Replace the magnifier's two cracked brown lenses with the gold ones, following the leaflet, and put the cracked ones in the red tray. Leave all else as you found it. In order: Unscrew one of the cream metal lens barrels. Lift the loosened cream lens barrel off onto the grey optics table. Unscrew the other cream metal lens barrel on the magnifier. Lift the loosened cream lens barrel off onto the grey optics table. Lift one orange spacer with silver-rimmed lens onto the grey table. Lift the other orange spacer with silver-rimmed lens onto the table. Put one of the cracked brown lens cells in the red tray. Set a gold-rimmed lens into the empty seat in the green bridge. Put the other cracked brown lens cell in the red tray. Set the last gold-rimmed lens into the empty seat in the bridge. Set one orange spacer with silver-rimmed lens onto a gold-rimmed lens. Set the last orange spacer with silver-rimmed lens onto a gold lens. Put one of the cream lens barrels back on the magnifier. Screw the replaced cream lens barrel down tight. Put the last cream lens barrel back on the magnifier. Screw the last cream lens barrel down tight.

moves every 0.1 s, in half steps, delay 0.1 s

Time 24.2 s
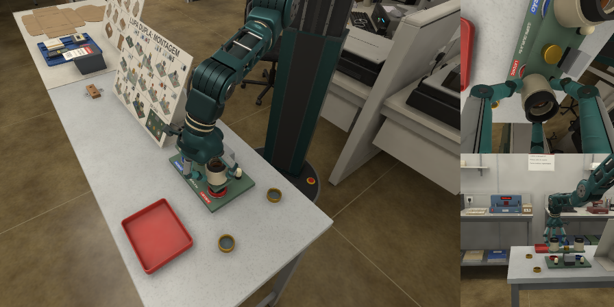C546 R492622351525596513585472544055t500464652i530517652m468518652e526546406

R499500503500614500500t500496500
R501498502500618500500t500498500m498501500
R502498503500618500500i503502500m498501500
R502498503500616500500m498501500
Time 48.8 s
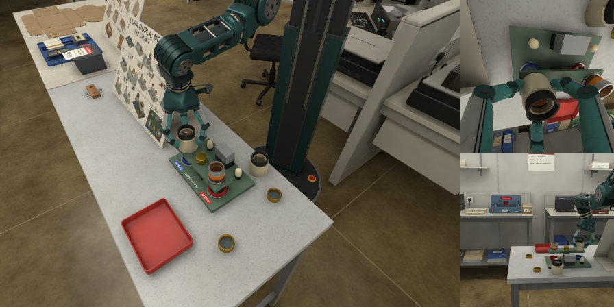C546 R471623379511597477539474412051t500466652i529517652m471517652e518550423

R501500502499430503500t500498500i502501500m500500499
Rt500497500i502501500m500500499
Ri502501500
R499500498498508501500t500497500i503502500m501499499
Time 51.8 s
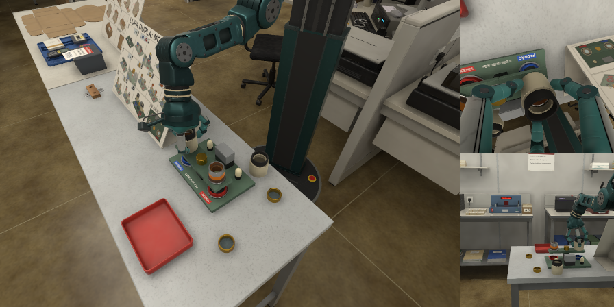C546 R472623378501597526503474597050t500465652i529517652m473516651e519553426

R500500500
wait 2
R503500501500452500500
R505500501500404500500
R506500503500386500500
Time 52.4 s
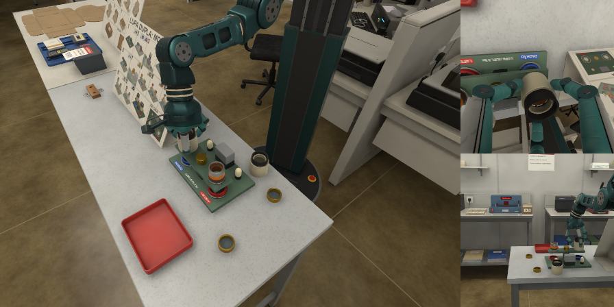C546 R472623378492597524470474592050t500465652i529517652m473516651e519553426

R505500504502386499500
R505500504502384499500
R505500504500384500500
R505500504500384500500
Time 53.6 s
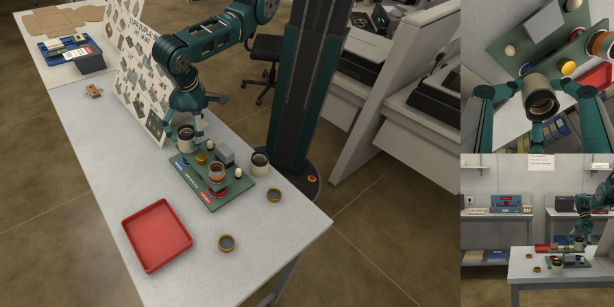C546 R472622379495596474479474406050t500467652i529517652m471516651e517549423

R499500503501384502500t500509497i483491493m515494495
R498500501499384503500t500506498i487493495m512496497
R498500501499392503500t500504499i491496497m508498498
R499500503501432502500t500502499i497499499m503499499
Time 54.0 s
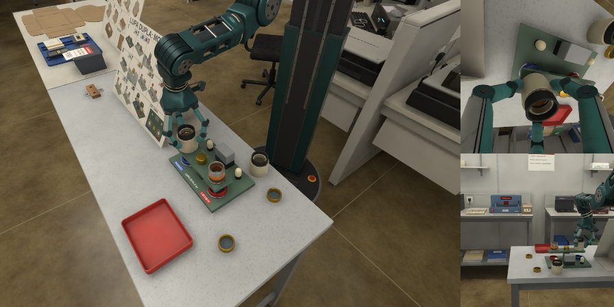C546 R471622379516596479556473422051t500466652i529517652m471517652e518551424

R502500503501476502500t500501500i501500500m501500500
R501500502499496503500t500499500i502501500m501500500
Rt500498500i502501500m501500500
Ri502501500
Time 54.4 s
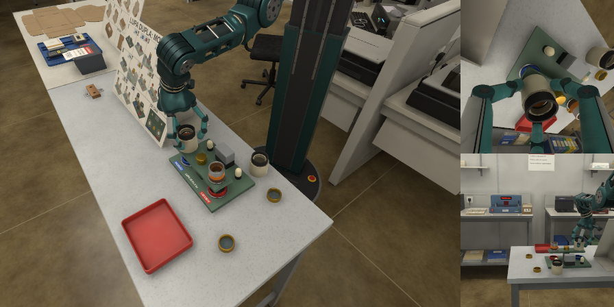C546 R472622379518597481564474428055t500465652i530517652m468519652e519552424

R499500498498508501500t500497500i502501500m500500499
R502500499498548501500t500497500i503502500m499500499
R503500501500592500500
R503500501500612500500
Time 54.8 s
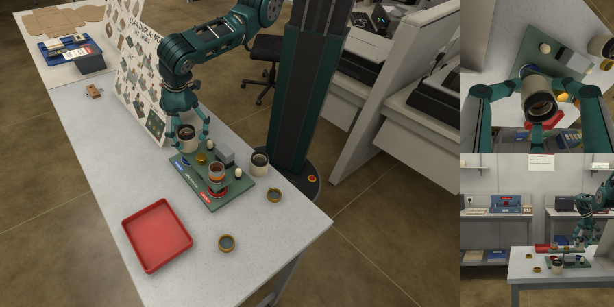C546 R472623379510597476536474410060t500461652i533519652m466519652e519551424

R503498501500614500500
R503498501500614500500i501501500m499500500
R502500499500616500500t500499500
R503500498500616500500t500499501m499501501
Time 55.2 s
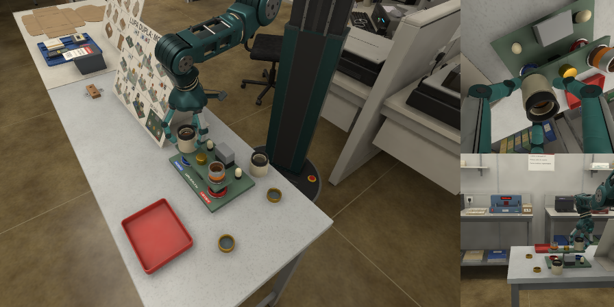C546 R472622379487596477455474415062t500461652i534520652m466520652e518550423

R502500496499614498500t500499501i501501501
R501500497499616498500
R499498498499616498500t500499500
R499498498500614500500
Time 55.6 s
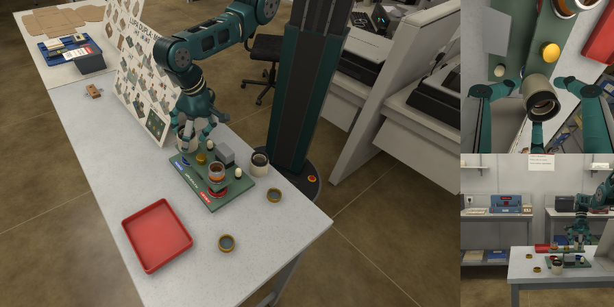C546 R472622379474597494406474479064t500460653i535520653m465520652e517550424

R498500497500616500500
R498500497499616498500
R498500497499616498500
R497500499500614500500
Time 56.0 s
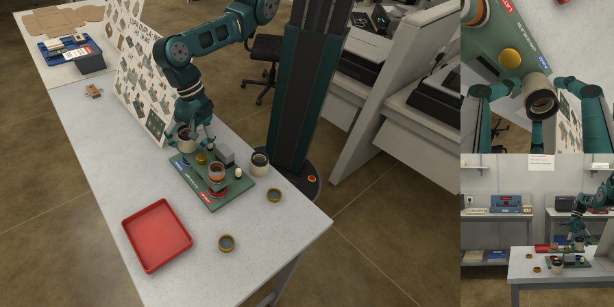C546 R472622378480597516423474559065t500459652i535520653m465520652e517550424

R497502499498614501500t500503500i498499500m502499500
R497500499498614501500t500504499i494497498m505497499
R497500499500606500500t500502500i498499500m502499500
R499500498500568500500t500504500i496497500m504498500
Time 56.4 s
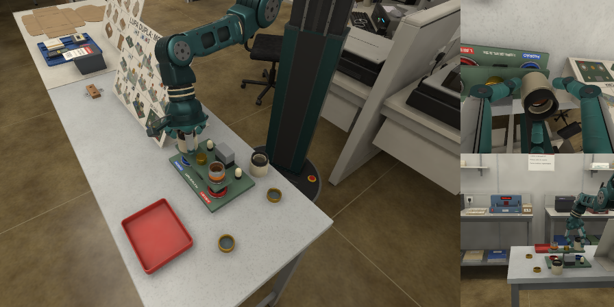C546 R472622378500597526499474597058t500462652i532518652m468518652e518552426

Rt500500501i499500500m501500500
Rt500506499i492496498m508496498
Rt500511497i486492495m514492495
Rt500515495i481489493m518489493
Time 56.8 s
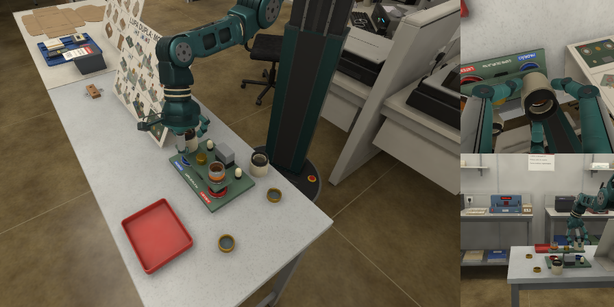C546 R472622378501597526503474597051t500465652i529517652m472516651e519553426

Rm516491494
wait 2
R503498501500452500500
R504498502500404500500
R506498503500388500500
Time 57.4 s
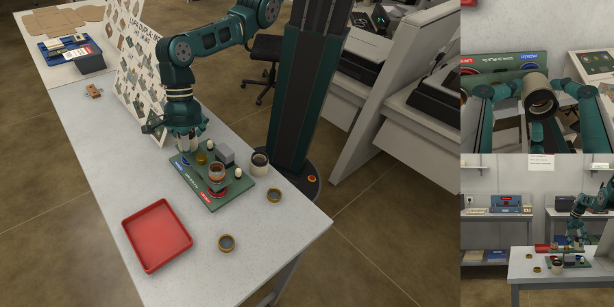C546 R472622378492597524469474592050t500465652i529517652m473516651e518552426

R505498504500386500500
R505498504500384500500
R505498504502384499500
R505498504502384499500
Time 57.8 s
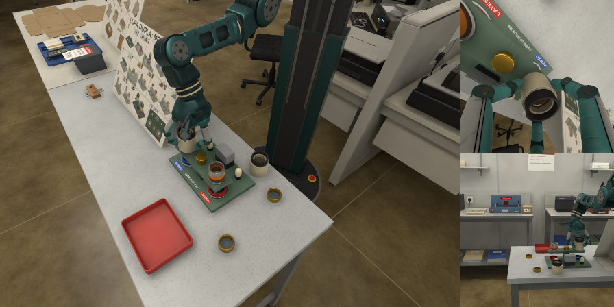C546 R472622379476597509410474536050t500465652i529517652m473516651e517551425

R503498505500386500500
R503498505500386500500
R503498505503384501500
R501498506503384501500i481489492
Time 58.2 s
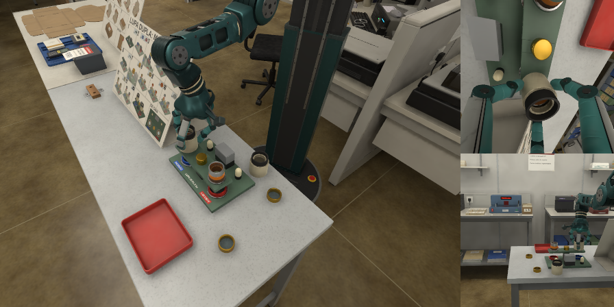C546 R472622379477596487414474455050t500466652i529517652m472516651e517549424

R501498506501384502500
R500498504501384502500
R500498504503384501500
R500498504501384502500
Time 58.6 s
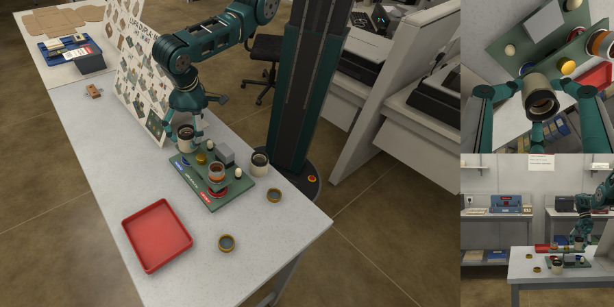C546 R472622379495596474479474406050t500466652i529517652m472516652e517549423

R499498503501384502500t500511497i484490494m515492494
R499498503501384502500t500508498i487492495m512494496
R499498503501392502500t500505499i491495497m509496497
R499500503501432502500t500502499i497498499m503498499
